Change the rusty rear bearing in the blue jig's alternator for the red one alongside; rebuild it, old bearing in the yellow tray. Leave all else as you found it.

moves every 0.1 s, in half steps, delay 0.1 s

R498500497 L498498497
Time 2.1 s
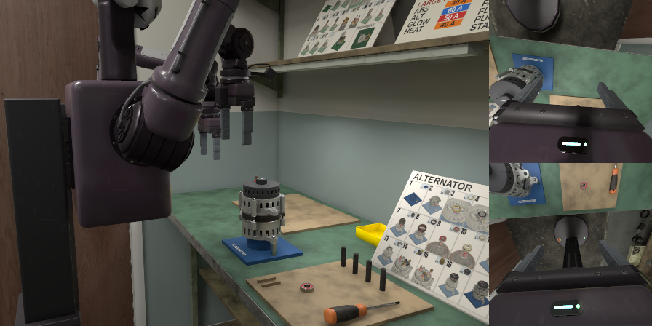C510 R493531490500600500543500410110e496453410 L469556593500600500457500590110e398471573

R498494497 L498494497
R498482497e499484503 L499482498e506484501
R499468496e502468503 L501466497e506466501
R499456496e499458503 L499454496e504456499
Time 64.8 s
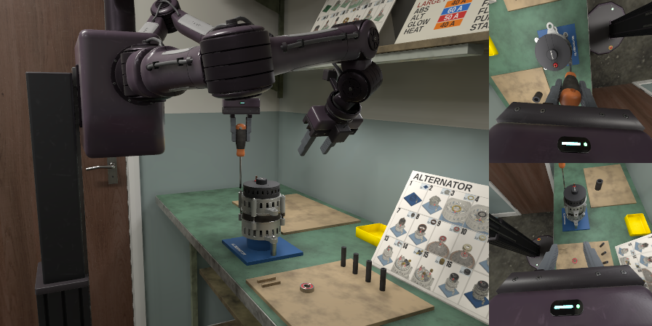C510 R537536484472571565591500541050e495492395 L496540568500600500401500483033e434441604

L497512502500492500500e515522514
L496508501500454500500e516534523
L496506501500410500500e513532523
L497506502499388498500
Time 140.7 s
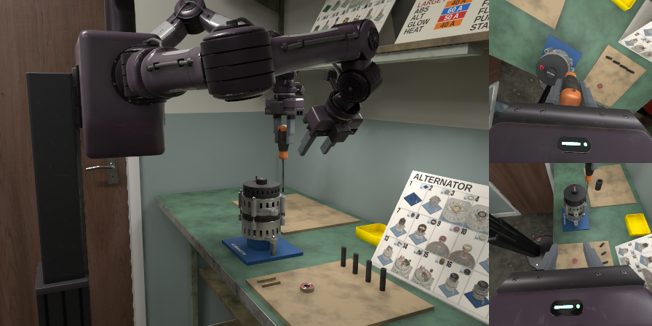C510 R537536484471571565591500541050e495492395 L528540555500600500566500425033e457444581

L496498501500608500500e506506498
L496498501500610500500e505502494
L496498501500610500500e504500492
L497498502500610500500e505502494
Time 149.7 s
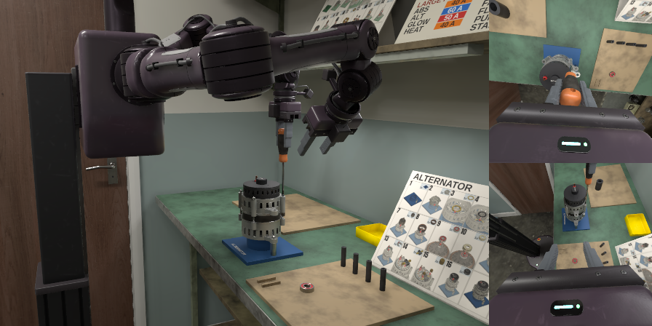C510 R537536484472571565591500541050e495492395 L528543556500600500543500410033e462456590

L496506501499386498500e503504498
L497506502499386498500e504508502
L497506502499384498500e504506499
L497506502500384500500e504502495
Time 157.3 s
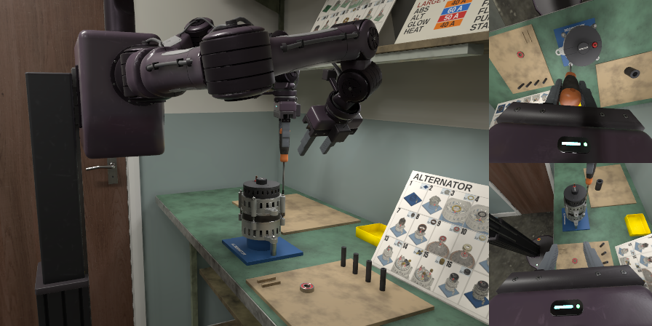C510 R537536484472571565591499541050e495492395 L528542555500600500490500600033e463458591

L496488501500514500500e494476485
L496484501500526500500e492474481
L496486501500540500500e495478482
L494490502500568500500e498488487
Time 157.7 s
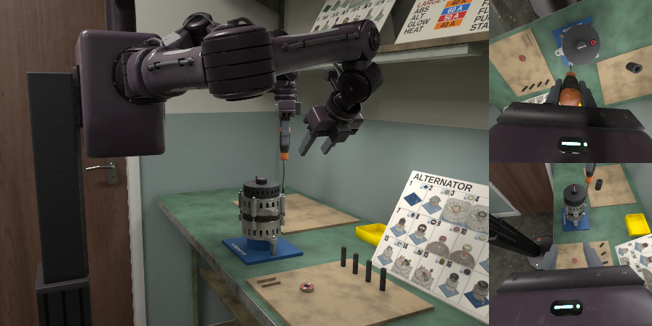C510 R537536484471571565591500541050e495492395 L528541555500600500498500600033e461454589

L495494503500594500500e498488487
L497498502500606500500
L497500502500608500500
L496500501500608500500e492476474
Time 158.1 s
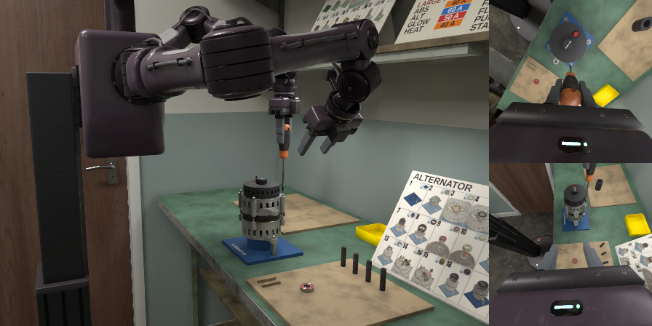C510 R537536484472571565591499541050e495492395 L528540555500600500553500585033e460450586

L496498501501608497500
L496496501501608497500
L496498501500608500500e500492483
L497498502500608500500e504500488
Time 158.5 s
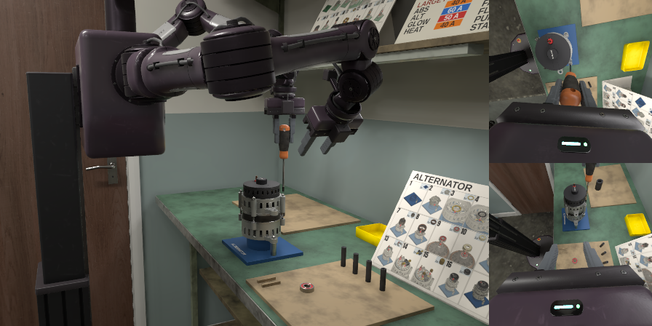C510 R537536484471571565591500541050e495492395 L528540555500600500600500508033e457444582

L498500504500608500500e504502492
L497500502500608500500e507504495
L497498502500608500500e507506500
L496498501500610500500e506506498
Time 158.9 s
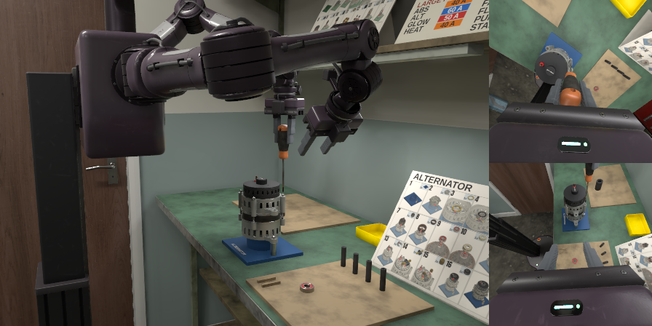C510 R537536484472571565591500541050e495492395 L528540555500600500574500433033e457444581

L496498501500610500500e505502494
L496498501500610500500e504500492
L497498502500608500500e504502495
L497498502500608500500e505504497
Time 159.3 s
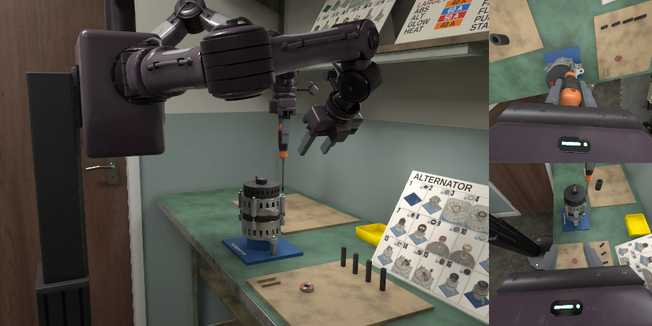C510 R537536484472571565591499541050e495492395 L528540555500600500499500400033e457444581

L498498501500608500500e506506498
L497498499500608500500e505504497
L496498501500610500500e503502493
L496498501500610500500e504502495
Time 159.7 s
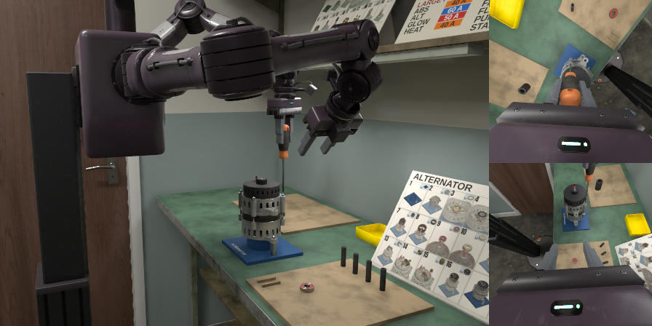C510 R537536484472571565591500541050e495492395 L528540555500600500434500425032e457444581

L496498501500602500500e505502494
L496498501500562500500
L496498501500522500500
hold
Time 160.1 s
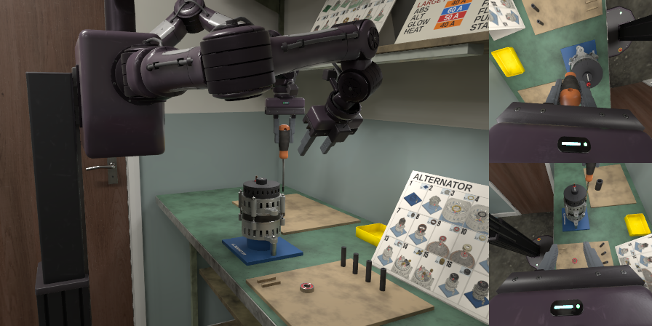C510 R537536484472571565591500541050e495492395 L528540555500600500400500494032e456443580

hold
L497506502
L497512502
L496514501
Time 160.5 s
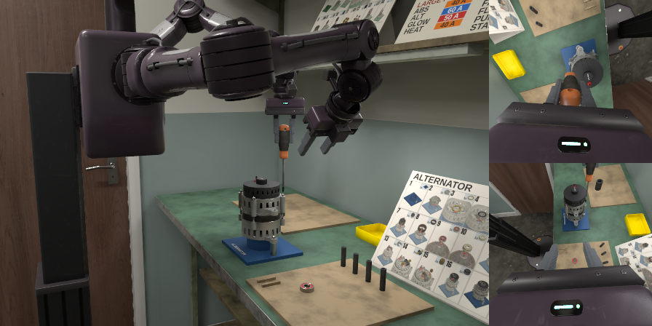C510 R537536484472571565591500541050e495492395 L528540555500600500400500496032e457443580

L496512501500492500500
L496508501500452500500
L497508502500410500500
L498510504497390499500
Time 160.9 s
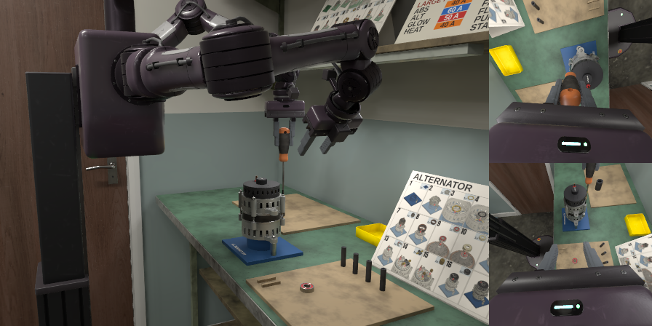C510 R537536484472571565591499541050e495492395 L528542555500600501402501481032e458445581

L498510504497384499500
L497508502499384498500
L497508502499384498500
L497508502499384498500
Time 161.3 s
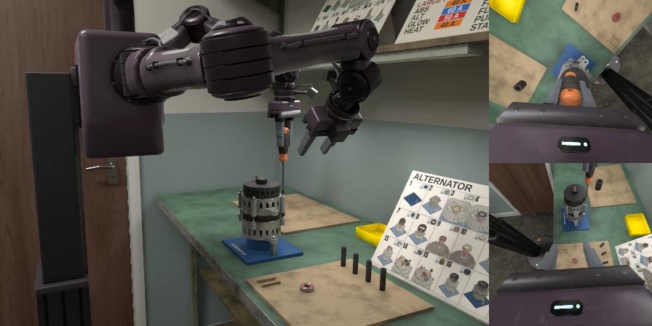C510 R537536484472571565591499541050e495492395 L528542555500600500440500420032e461451586

L497508502499384498500e512528514
L497508502499384498500e506516505
L497508502499386498500e504506499
L497508502499386498500e506508501
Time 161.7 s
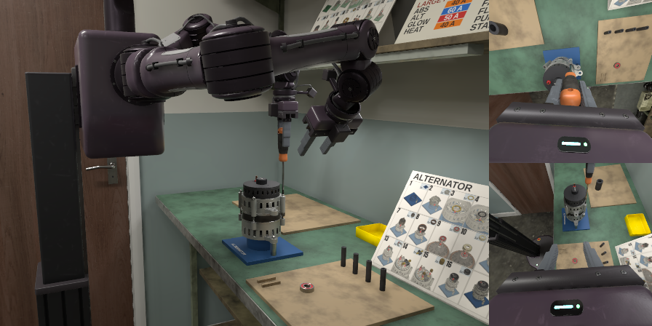C510 R537536484472571565591499541050e495492395 L528542555500600500533500406032e462455590

L496510501500384500500e504506499
L497508502500384500500e504502495
L497508502500386500500e503504498
L497508502499384498500e504506499
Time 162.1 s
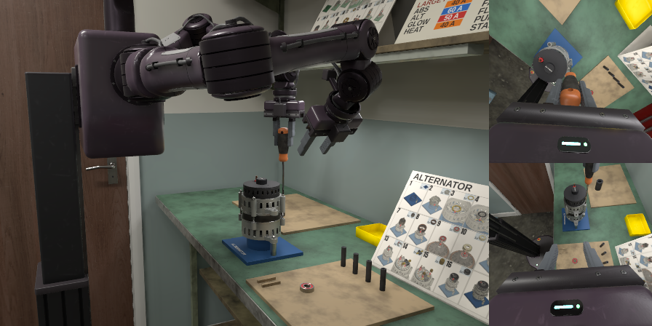C510 R537536484472571565591499541050e495492395 L528542555500600500593500464032e462455589

L496510501499384498500e504506499
L497508502499384498500e506508498
L497508502500386500500e506508498
L497508502500384500500e506508498
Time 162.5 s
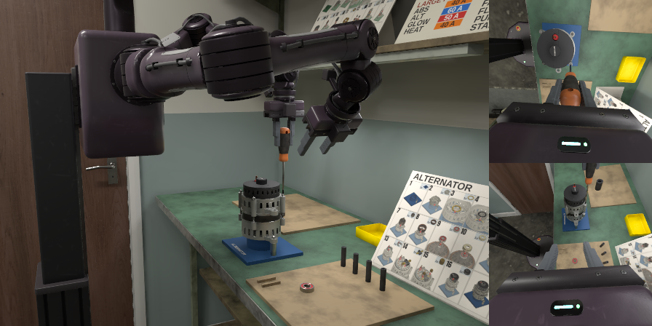C510 R537536484472571565591499541050e495492395 L527542555500600500592500538032e462455590

L497508502500384500500e506508498
L497508502499384498500e503502498
L497508502499392498500e506508501
L497510502500434500500
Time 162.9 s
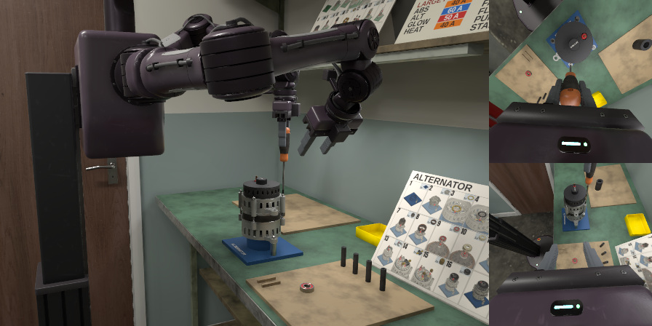C510 R537536484472571565591499541050e495492395 L528542555500600500520500598032e462455589

L497510502500476500500
hold
hold
L497500502500506500500
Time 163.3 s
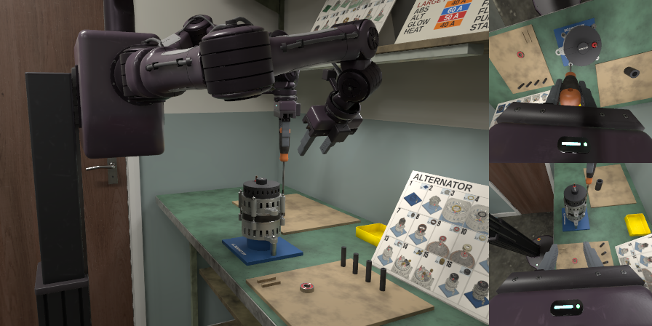C510 R537536484472571565591499541050e495492395 L528542555500600500491500600032e462456590

L495490503500514500500
L495486503500524500500
L496486501500540500500
L494492499500570500500
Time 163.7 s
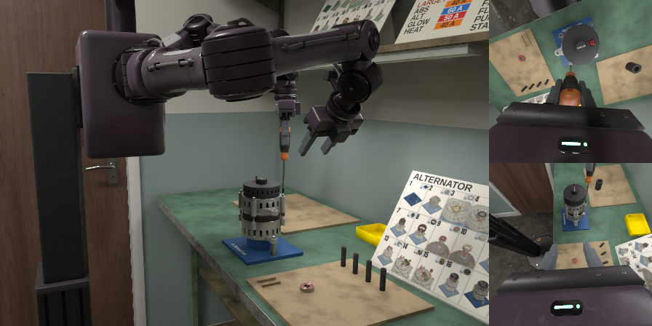C510 R537536484471571565591500541050e495492395 L528541556500600500501500600032e461455590

L494496499500594500500e494478480
L496498501500606500500
L497498502500608500500
L497498502499608498500e491476477
